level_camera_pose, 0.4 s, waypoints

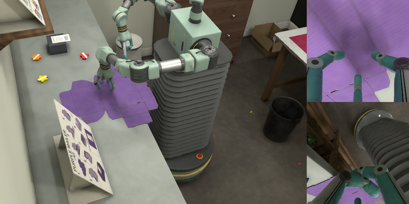R -86 1376 1777, 22 95 -23, 83 -30 -47, 79, tips 0 29 100, -10 -5 122, -89 51 133. L -192 1372 1443, 0 100 0, -93 0 -36, 64, tips 0 40 147, 35 -20 147, -35 -20 147. Base. Camera 2269, 4 72 70, 100 -6 0
R478844694522595477583470453079t500500500i500500500m500500500 L452843611500600500407500464064t500500500i500500500m500500500 B500500500

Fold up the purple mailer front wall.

R478844694522595477583470453089t500499498i493496488m493504495 L451843610500600501407500464064 B466496499
